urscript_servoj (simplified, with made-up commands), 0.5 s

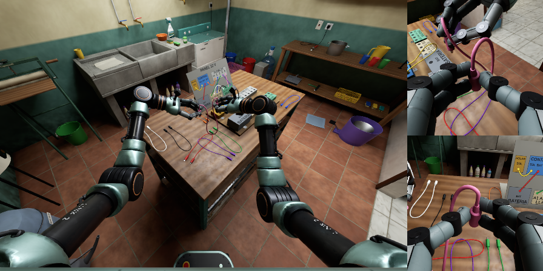R joints 34 -4 87 38 -70 43, 715 -69 321, 65 63 -42, 73 -68 12, 5, tips 0 -13 145, 12 9 146, -12 11 147. L joints 44 0 67 65 -90 15, 660 23 322, 16 -90 -40, -98 -11 -13, 5, tips 0 12 145, 12 -10 146, -12 -11 147. Torso joints 836. Base. Head 0 48. Camera 132 -3 746, 67 0 -74, 0 -100 0
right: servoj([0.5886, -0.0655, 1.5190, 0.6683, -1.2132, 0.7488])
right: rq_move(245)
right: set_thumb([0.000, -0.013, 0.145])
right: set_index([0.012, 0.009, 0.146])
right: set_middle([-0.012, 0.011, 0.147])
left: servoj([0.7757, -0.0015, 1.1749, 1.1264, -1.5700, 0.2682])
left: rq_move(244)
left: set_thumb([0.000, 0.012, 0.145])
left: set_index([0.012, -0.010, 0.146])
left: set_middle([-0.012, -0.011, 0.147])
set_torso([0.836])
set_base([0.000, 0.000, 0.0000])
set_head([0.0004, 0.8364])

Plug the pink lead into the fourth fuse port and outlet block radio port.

right: servoj([0.5859, -0.0638, 1.5250, 0.6701, -1.2152, 0.7505])
right: rq_move(255)
right: set_thumb([0.000, 0.005, 0.136])
right: set_index([0.012, -0.005, 0.140])
right: set_middle([-0.012, -0.004, 0.140])
left: servoj([0.7731, -0.0030, 1.1821, 1.1246, -1.5717, 0.2717])
left: rq_move(255)
left: set_thumb([0.000, -0.005, 0.137])
left: set_index([0.012, 0.004, 0.140])
left: set_middle([-0.012, 0.004, 0.140])
set_base([-0.001, -0.001, 0.0016])
